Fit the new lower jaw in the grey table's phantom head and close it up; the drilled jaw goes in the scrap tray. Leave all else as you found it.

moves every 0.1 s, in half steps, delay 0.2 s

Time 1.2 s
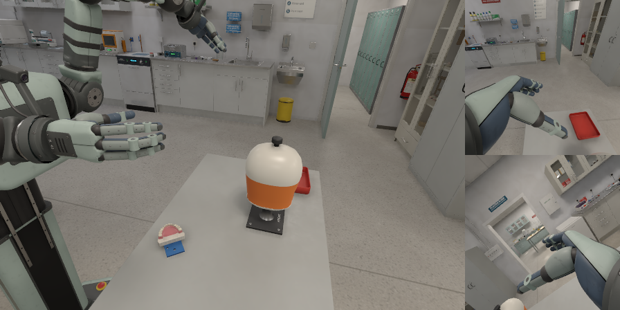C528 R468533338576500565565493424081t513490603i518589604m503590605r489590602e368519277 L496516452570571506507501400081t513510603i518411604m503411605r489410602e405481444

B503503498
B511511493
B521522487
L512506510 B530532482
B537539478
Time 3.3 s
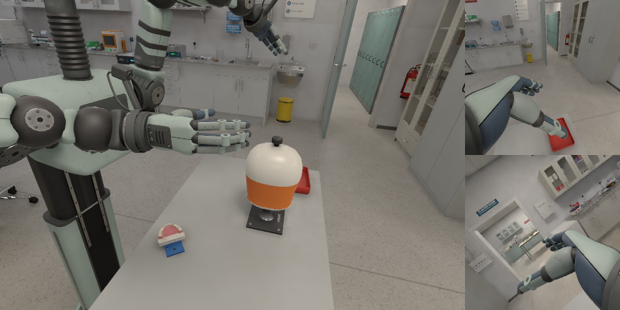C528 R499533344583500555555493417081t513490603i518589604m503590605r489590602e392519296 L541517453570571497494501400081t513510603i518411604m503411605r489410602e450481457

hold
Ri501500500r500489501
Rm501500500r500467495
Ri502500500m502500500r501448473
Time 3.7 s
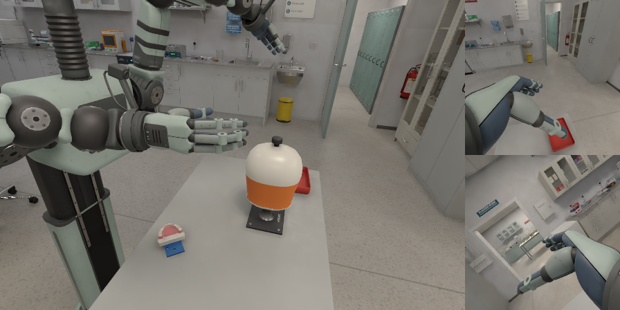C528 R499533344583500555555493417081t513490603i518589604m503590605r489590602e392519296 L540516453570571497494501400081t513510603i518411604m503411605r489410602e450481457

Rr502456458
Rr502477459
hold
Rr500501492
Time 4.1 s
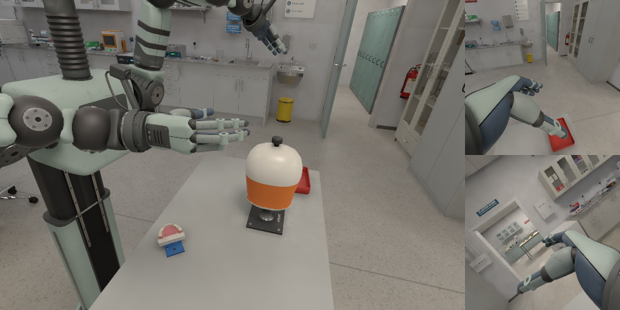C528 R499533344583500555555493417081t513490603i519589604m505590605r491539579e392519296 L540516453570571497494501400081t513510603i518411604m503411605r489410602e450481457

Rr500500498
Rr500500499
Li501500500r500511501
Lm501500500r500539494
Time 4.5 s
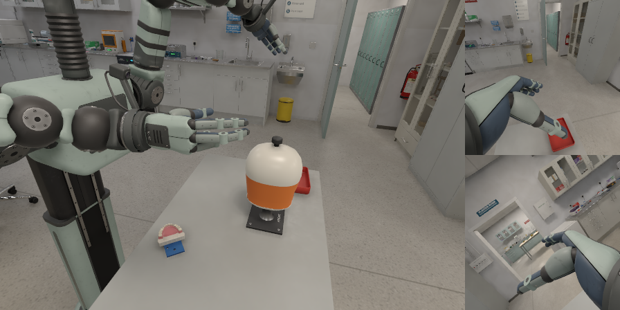C528 R499533344583500555555493417081t513489603i520589604m505590605r492534556e392519296 L541516453570571497494501400081t513510603i518411604m503411605r489410602e450481457

Li502500500m502500500r501552474
Lr502542458
Lr502520460
hold
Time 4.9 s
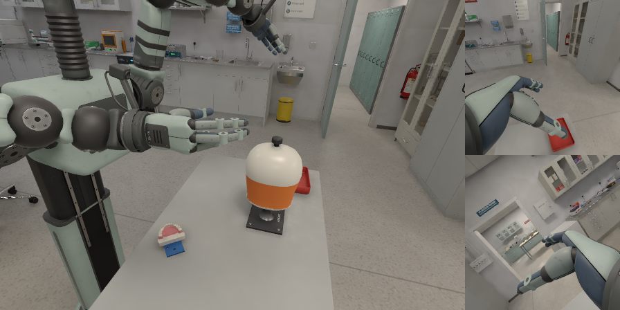C528 R499533344583500555555493417081t513489603i520589604m505590605r492534555e392519296 L540516453570571497494501400081t513510603i519411604m505411605r490456588e450481457

hold
R506504519495498505500t500501500i500499500m500499500 L503516508500508500500t500499500i500501500m500501500r500500497e511504527
R515508536489494511500t500506502i500495502m500497501 L510536513500516498500t500494502i500505502m500503501e524508562
R526512563484490520500t500522504i500487503m500489501r500500498 L517558522498526498500t500476504i500514503m500513501r500500498e536520592
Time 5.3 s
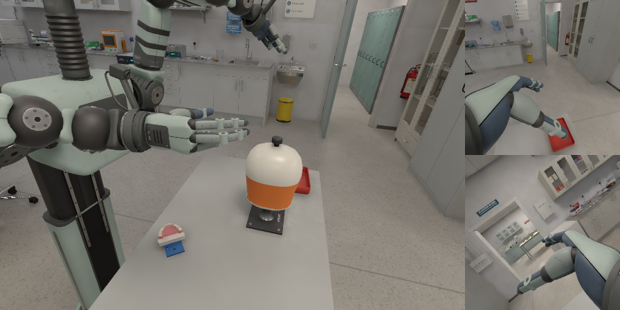C528 R499534344583502556556493417081t513490603i520589604m505590605r492534555e393517297 L541518453570571495492501400081t513510603i520411604m505411605r492466556e451481460

R536518580479490527500t500505501i500495501m500498500r500501500 L522572528498534498500t500496501i500504501m500502500r500500499e542534610
R542522592476488531500t500502499i500497499m500497499r500500501 L526580529498536498500t500500499i500502499m500503499r500500501e542546612
R544522595472486532500t500496498i500501498m500497499r500500501 L525582525498538496500t500498500i500499500m500502500r500500499e540558610
R544524593472486532500t500500499i500498499 L523582519498538496500t501477500i499510501m500512500r500500498e536570608
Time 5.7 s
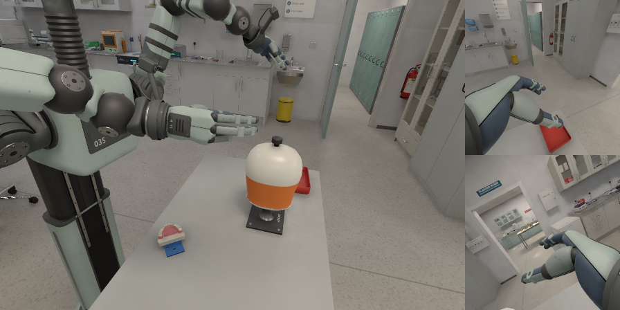C528 R507538360576525560564492423070t513500606i520580606m505584606r492534555e405502311 L545532457568570478469500405070t513500606i520419606m505417606r492466555e459488482

R542526592474486532500t500504500i500495500m500495500 L522580517498538496500t500501500i500501500m500501500r500500501e532586607
R542526592474486534500t500505500i500494500m500495500 L523582519498540498500t500504498m500501499r500500501e528608607
R542526592474486534500i500494500m500495500 L523580521498540498500i501498498m500502499e521628604
R542530592475486529500t500504500i500495500m500495500 L525580521498538496500e516654597
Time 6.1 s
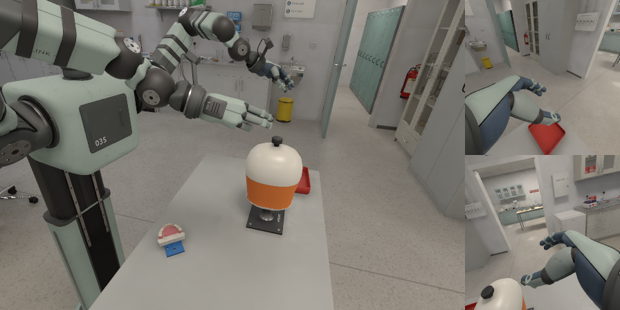C528 R516545380559554559573494432063t513502605i520576605m505578605r492534556e419493332 L551551460560568458443499418061t513495606i520422606m505422606r492466555e465507505

R541534588477488527500t500504500i500495500m500495500 L525582519498538496500t500498499i500503499m500505500e508674580
R537538572482492520500t500504500i500496500m500495500 L524582517498540496500t500495500i500505500m500505500e497674557
R532542559490494513500t500504500m500495500 L522580517498540496500t500494500i500506500m500505500
R528548545495496507500t500505500i500497500m500497500 L520578518498538496500t500494500i500506500m500505500e476602521
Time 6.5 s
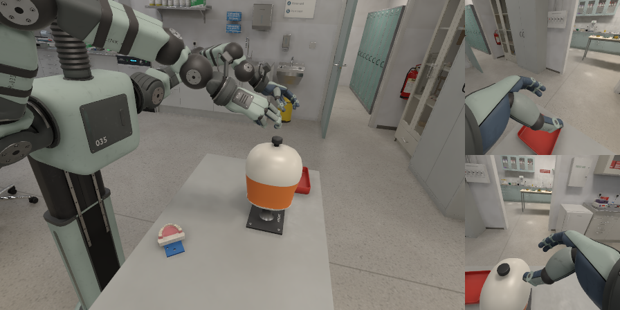C528 R525554400541574553579499439052t513506605i520570605m505572605r492534556e432494351 L556569464546566441422499438058t513496604i520425605m505427605r492466555e467542523

R525552537t501519497i499490499m500491498r500500498 L520574514500536496500t500495500i500506500m500505500
R520544528t500501500i501500500m500499500r500499500 L516556512501528496500t500495500i500506500
R513534521i500503500r500500501 L509538509500520496500t500494500i500503500
R505516509r500500501 L503520506500510498500t501479497i499510499m500509498r500500498
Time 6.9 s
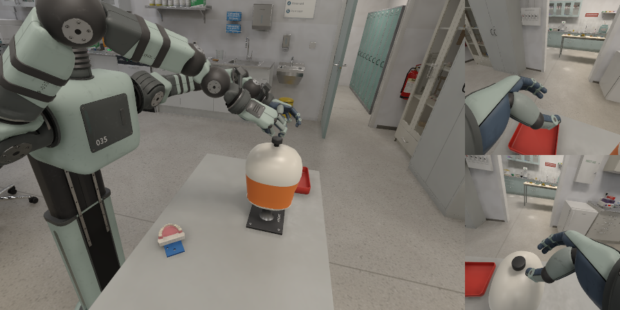C528 R531565408538577552581500441033t513518604i519563605m505565604r492534555e441501361 L561585467531565430409500459045t513490604i520432605m505433605r492466555e463557526

Ri500502500 Lt500499500i500501500m500501500r500500501
Lr500500501
Lt499509501r500500501
hold
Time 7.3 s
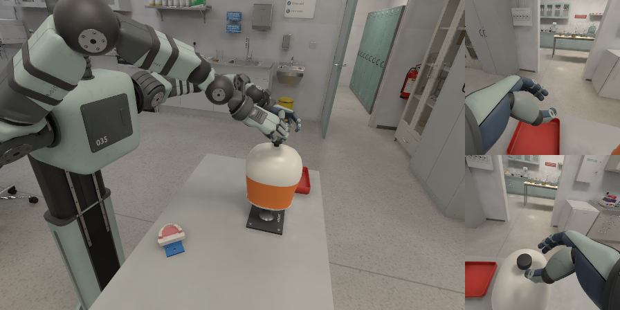C528 R532567410538577552581500441046t513510605i520569605m505568605r492534556e442503362 L561587468528564429407500463034t513483604i520436605m505436605r492466555e462558526

R498498500
L496498499
L494496497
hold
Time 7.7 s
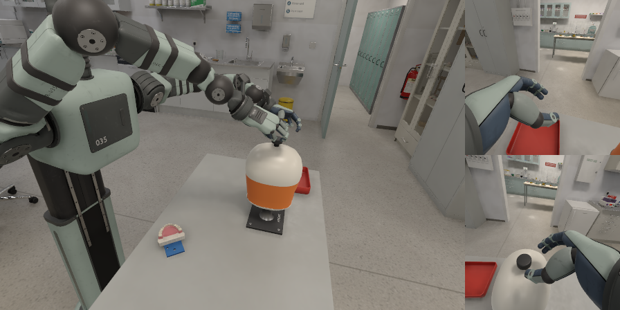C528 R532567410538577552581500441046t513510605i520569605m505568605r492534556e442503362 L561587468528564429407500463040t513487604i520435605m505435605r492466556e463558526

hold
R496498499
hold
R500506504t500501500i500499500
R506518513
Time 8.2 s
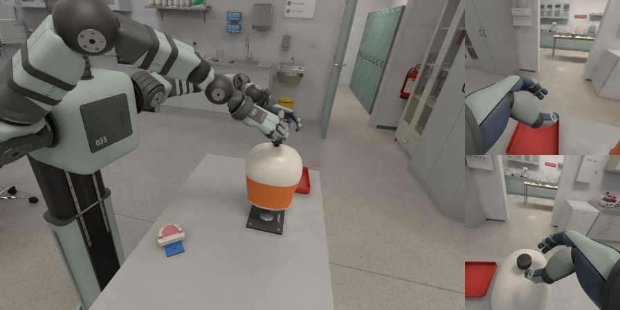C528 R532567410538577552581500441046t513510605i520569605m505568605r492534556e442503362 L561587468528564429407500463040t513487604i520435605m505435605r492466556e462558526

R510526519
R513530521e528536515
R510522515t500503500i500497500m500497500e525534505
R503510506t500507500i500493500m500493500e515520504
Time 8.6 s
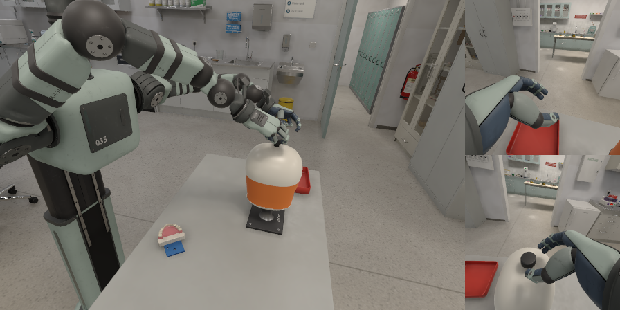C528 R534571413538577552581500441045t513511605i520568605m505568605r492534556e446507365 L561587468528564429407500463040t513487604i520435605m505435605r492466556e462558526

R498502498t500510500i500490500m500490500e507508505
R496500499t500511500i500489500m500489500e505506505
Rt500511500i500489500m500489500e505506505
Rt500504500i500499500m500491500
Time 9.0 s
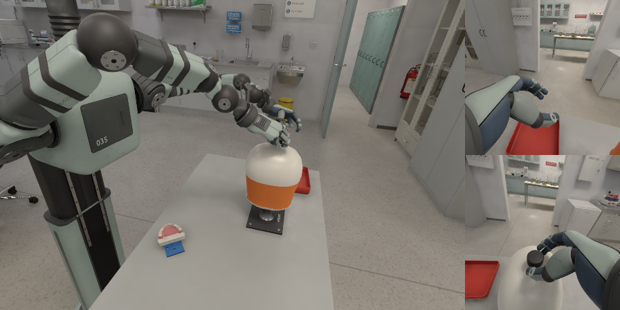C528 R536574415538577552581500441030t513518605i520560605m505561605r492534556e447509365 L561587468528564429407500463040t513487604i520435605m505435605r492466556e462558526

Rt501508498i499498499m500499499r500500499
Rt501516495i499494498m500496497r500500497
Rt502521493i499491497m500493495
Rt501513496i499493498m500495497
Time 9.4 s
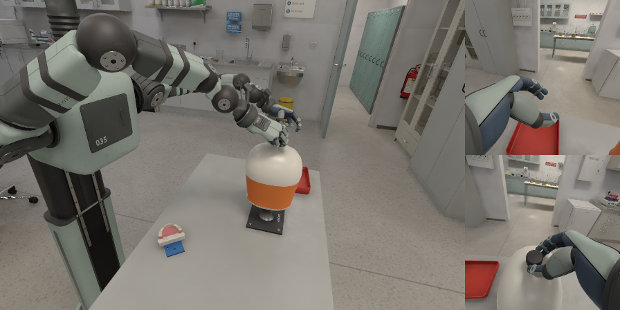C528 R536574415538577552581500441025t513520605i520558605m505557606r492534555e447509365 L561587468528564429407500463040t513487604i520435605m505435605r492466556e462558526

Rr500500498
Rr500500498
Rr500500498
hold
Rt502514496m500494498r500500498
R496498499
R494496499t502515496i499492498r500501498
Rr500501498
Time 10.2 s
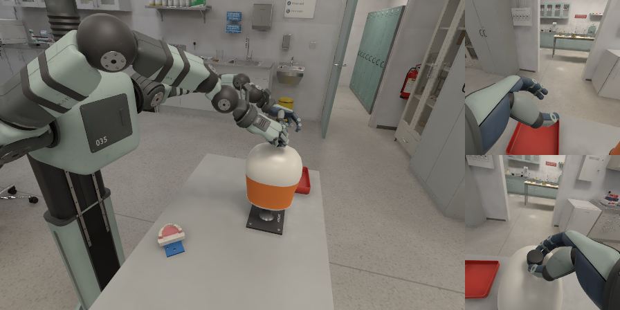C528 R536574415538577552581500441024t513521604i520558605m505557605r492534550e447509365 L561587468528564429407500463040t513487604i520435605m505435605r492466556e462558526

hold
Rt502515496m499493498r500501499
Rt502516496i499491498r500501499
R496488499
R496470499r500501499
R492460485500502500500t503519494i499489497m500491497
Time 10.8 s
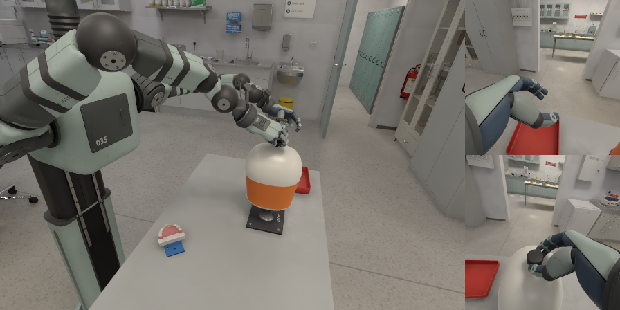C528 R536574415538577552581500441024t512521604i520558605m505557605r492535547e447509365 L561587468528564429407500463040t513487604i520435605m505435605r492466556e462558526

R483462460500504500500t503520494
R473474433500506500500
R469488411500506500500
R465496400500508500500
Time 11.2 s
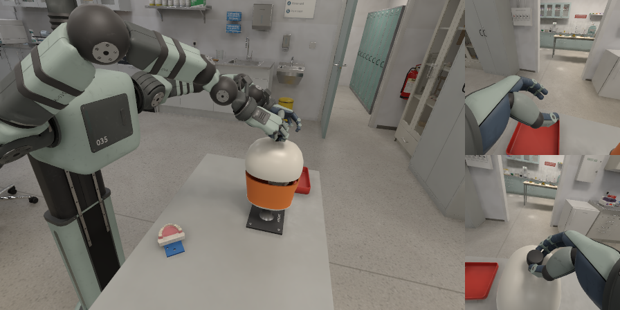C528 R534567410539577551579500439024t512521604i520558605m505557605r492536547e443504360 L561587468528564429407500463040t513487604i520435605m505435605r492466556e462558526

R463498398500508500500
R463500400500508500500
R463500402500508500500
R463506402500508500500
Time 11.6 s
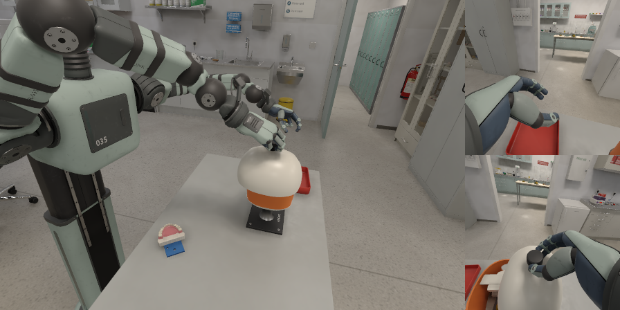C528 R527567388542577549576500435024t512521604i520558605m505557605r492536546e436500344 L561587467528564429407500463040t513487604i520435605m505435605r492466556e462558526

R463516402500508500500
R470540419500508500500
R479570446500506500500
R489594473500506500500e535548477
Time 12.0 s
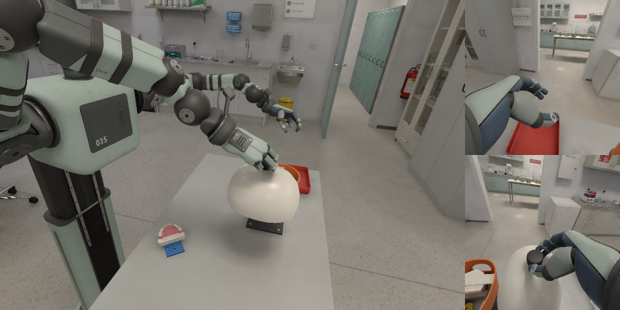C528 R520570367545577546572500430024t512521604i520558605m505557605r492536546e429500330 L561587468528564429407500463040t513487604i520435605m505435605r492466556e462558526

R495602491500506500500
R498602500500504500500
R496600500500504500500
R494594499
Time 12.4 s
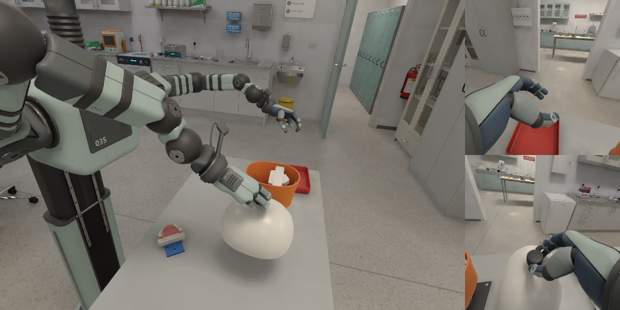C528 R519590362546577544569500427024t512521604i520558605m505557605r492536546e438511327 L561587468528564429407500463040t513487604i520435605m505435605r492466556e462558526

R494586497500504498500
R496568499
R498548498500502500500
R498532500
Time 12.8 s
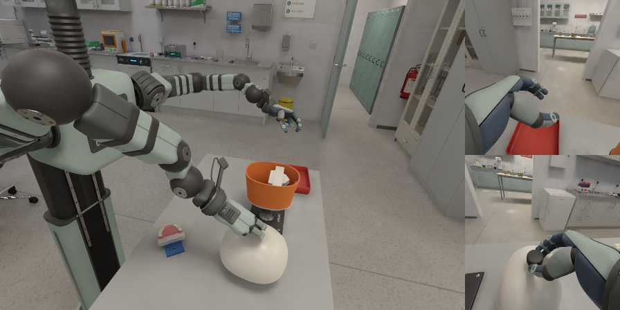C528 R519611362548577543567500425024t512521604i520558605m505557605r492536546e447524329 L561587468528564429407500463040t513487604i520435605m505435605r492466556e462558526

R496526499
R494518499
R496506499
hold
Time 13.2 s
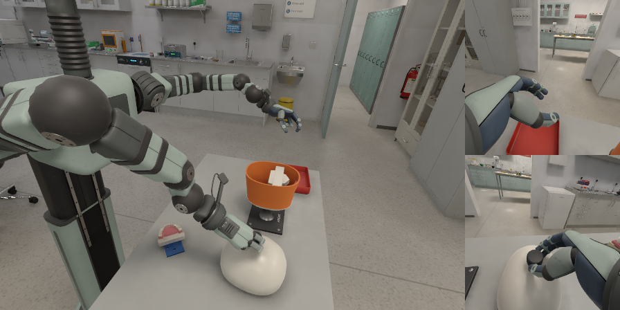C528 R519618362548577543566500425024t513521604i520558605m505557605r492536546e449528329 L561587468528564429407500463040t513487604i520435605m505435605r492466556e462558526

hold
Rt502515496i498491498m500494498
Rt500505499i499497499m500498499
R498500498t499500500i500501500m500501500
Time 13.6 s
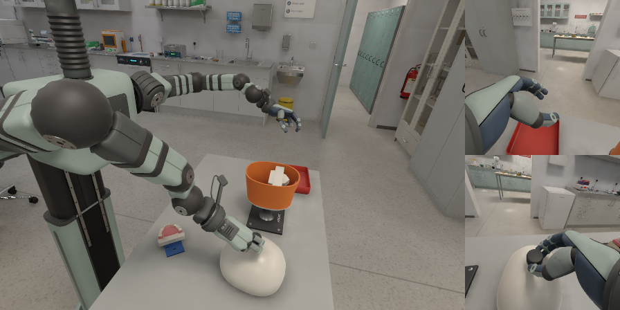C528 R519618362548576543566500425024t513521604i521558605m505556605r492536546e449528329 L561587468528564429407500463040t513487604i520435605m505435605r492466556e462558526

Rt500499500
R496498499i500501500m500501500
R496494499t500500499i500501500m500501500
R494478497t499498500i500503500m500503500
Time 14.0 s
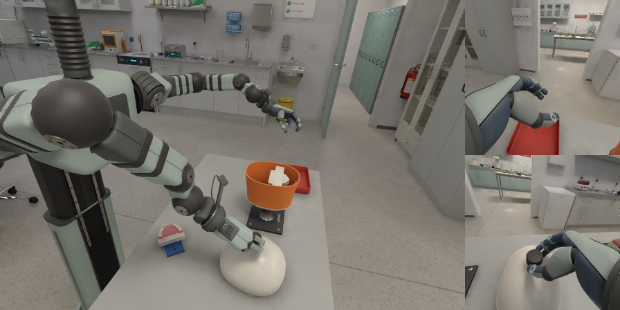C528 R519618362548577543566500425028t514519605i521560605m505558605r492536546e449528329 L561587468528564429407500463040t513487604i520435605m505435605r492466556e462558526

R493458495500498500500i500502500m500502500
R496438502498494500500t500495500i500505500m500505500r500499502
R502424514494488503500t500498500i500502500m500503500r500499504
R512412529491478505500t500496500i500505500m500505500r500499504
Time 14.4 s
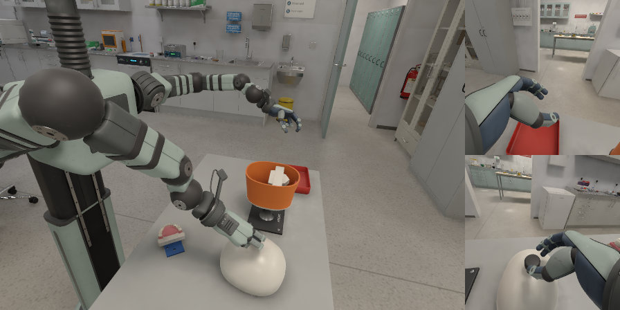C528 R518610362547577543568500426033t513516604i520562605m505561605r492536547e446522328 L561587468528564429407500463040t513487604i520435605m505435605r492466556e462558526

R522408544489470507500t499499500i500502500m500502500r500499505
R530424565489468507500t499496500i499505500m500505500r500499505
R539446582489468507500t500499500i499501500m500502500
R542470592489470507500t500495500i500504500m500505500r500499503
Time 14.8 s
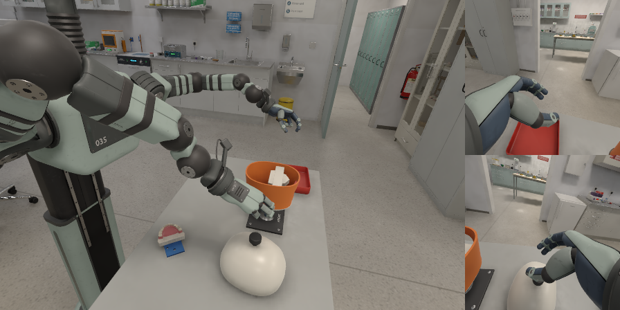C528 R522594369536582545579498439039t513514604i520566605m505565605r492535552e441512331 L561587468528564429407500463040t513487604i520435605m505435605r492466556e462558526

R545488599489472505500t500493500i500506500m500507500
R543500599491474505500t500490500i500510500m500510500
R541502598491476505500t500489500i500511500m500511500
R538502592491478505500t500491500
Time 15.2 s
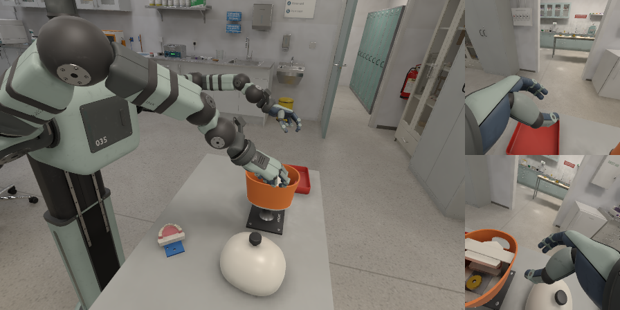C528 R532590393520588544592499460054t512507605i520573605m505573605r492533556e448512349 L561587468528564429407500463040t513487604i520435605m505435605r492466556e462558526

R533506583493480505500t500495500i500503500
R524512562496486502500
R513518537
R504512514
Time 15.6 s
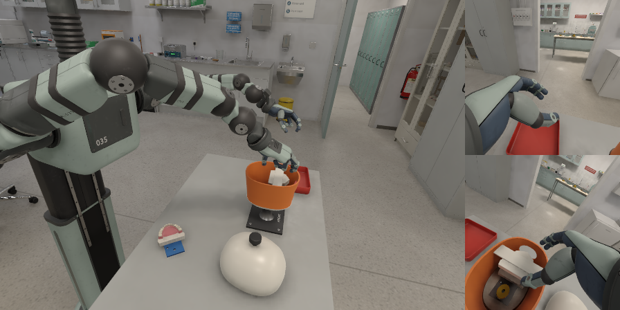C528 R540592411510591541597501474070t512498605i520581605m505580605r492533556e454520364 L561587468528564429407500463040t513487604i520435605m505435605r492466556e462558526

R498504500500500498500
hold
hold
R498512496
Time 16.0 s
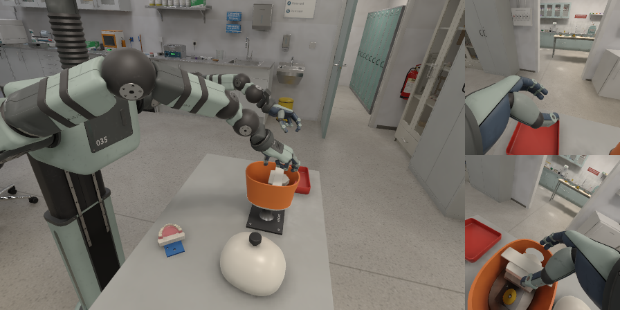C528 R540594413511591541597500475070t512498605i520580605m505580605r492533556e454522366 L561587468528564429407500463040t513487604i520435605m505435605r492466556e462558526

R499528494
R499540494500498500500e515536490
R500542496e516544486
R500536502
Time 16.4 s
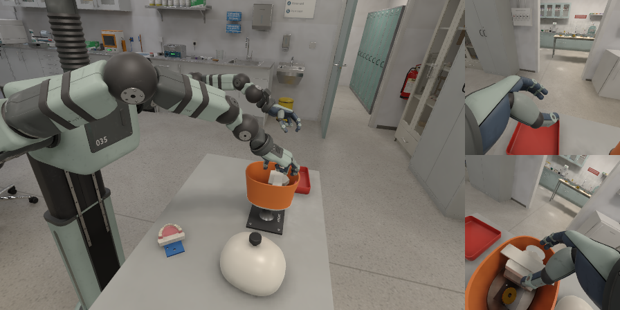C528 R541599412510591541597500475070t512498605i520580605m505580605r492533556e456526365 L561587468528564429407500463040t513487604i520435605m505435605r492466556e462558526

R499528506t500501500i500498500m500498500
R497516508t500505500i500495500m500494500
Rt500508500i500492500m500491500
R496500500t500511500i500490500m500489500
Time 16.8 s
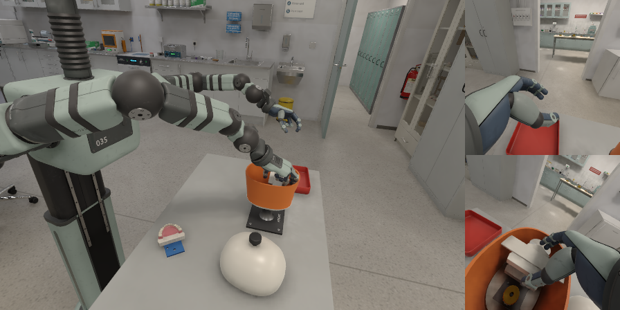C528 R541606413510591541597500475066t512500605i520579605m505578605r492533556e458531365 L561587468528564429407500463040t513487604i520435605m505435605r492466556e462558526

Rt500504500i500501500m500495500e504512498
Rt500501500i500499500m501500500
R494500499t500510500i499494500m500496500r500501499
Rt501520498i499488500m500491499r500500497
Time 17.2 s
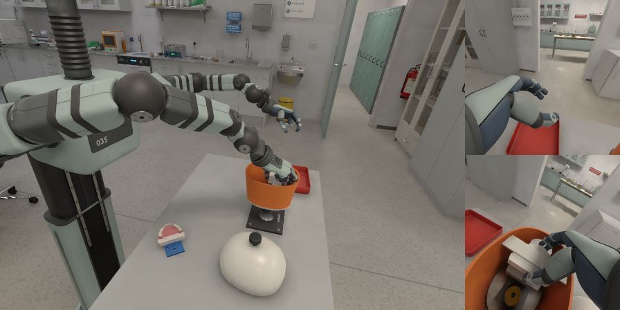C528 R542606414511591541597500475058t513504605i520576605m505573605r492533556e458532364 L561587468528564429407500463040t513487604i520435605m505435605r492466556e462558526

Rt501527497i499485500m500486498
Rr500500498
Rt501526496i498484499m500485497r500500498
Rr500500498
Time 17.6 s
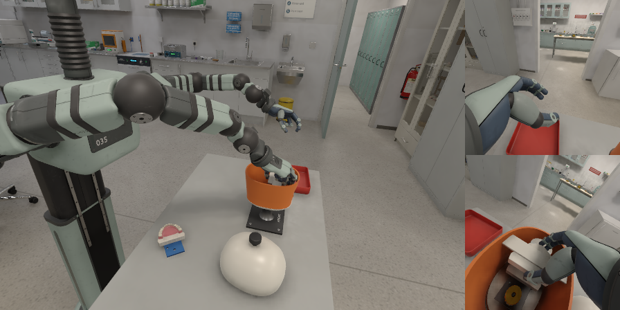C528 R541606414510591541597500475054t513507605i521575605m505572605r492534552e458532364 L561587468528564429407500463040t513487604i520435605m505435605r492466556e462558526

Rr500500498
R496496499r500500498
R496486499
R496470499r500500498
R496446499
R496428497
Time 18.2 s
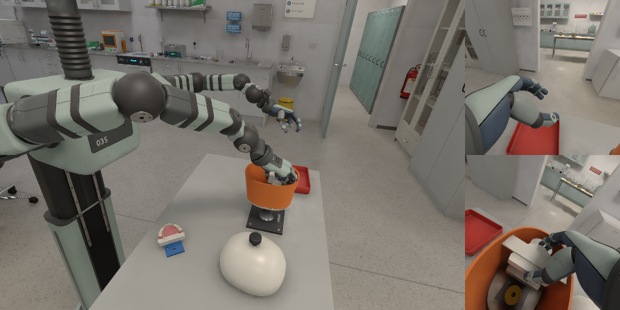C528 R541605414510591541597500475054t512507605i521574605m505572605r492534550e458532364 L561587468528564429407500463040t513487604i520435605m505435605r492466556e462558526

R490420487502502500500t503527495r500501499
R484424472502504500500
R471450443500506500500
R459478416500508500500
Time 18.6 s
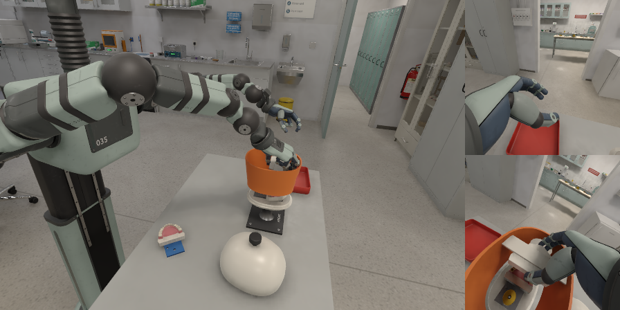C528 R540588411511591541597500474054t512506605i521574605m505572605r492534548e454521361 L561587468528564429407500463040t513487604i520435605m505435605r492466556e462558526

R452494403500510500500t503527496m500487498r500501499
R452498403500512500500 L496498497500502500500
R450498404500512500500 L491500493504512500500
R452496407500510502500 L486502484508524497500
